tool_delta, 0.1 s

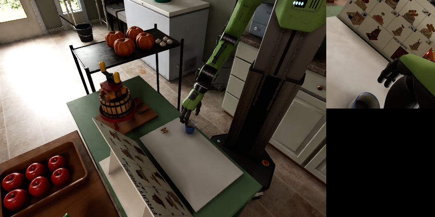R 123 666 647, -1 100 0, -74 -1 -68, 70, tips 15 4 125, 24 89 125, 6 89 125, -10 41 66. Base. Camera 771, -1 68 73, 100 2 0

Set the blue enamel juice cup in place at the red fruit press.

R500499506500500500499t500500500i500500500m500501500r500501499
